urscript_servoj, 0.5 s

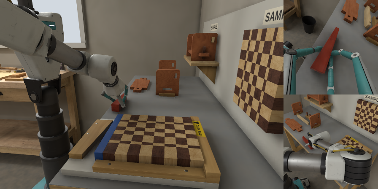R joints 98 43 -124 137 76 -21 85, 359 87 28, -12 72 -69, 99 13 -3, 16, tips 0 -34 198, 3 2 198, -3 2 198. Torso joints 365. Camera 682 -630 324, -28 91 -31, 95 30 -1
servoj([1.7058, 0.7515, -2.1623, 2.3848, 1.3243, -0.3598, 1.4884])
rq_move(232)
set_thumb([0.000, -0.034, 0.198])
set_index([0.003, 0.002, 0.198])
set_middle([-0.003, 0.002, 0.198])
set_torso([0.365])

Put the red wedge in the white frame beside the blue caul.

servoj([1.8490, 0.9399, -2.1259, 2.3958, 1.8598, -0.4805, 1.0023])
rq_move(198)
set_thumb([0.000, -0.006, 0.190])
set_index([-0.031, -0.018, 0.177])
set_middle([0.031, -0.018, 0.177])
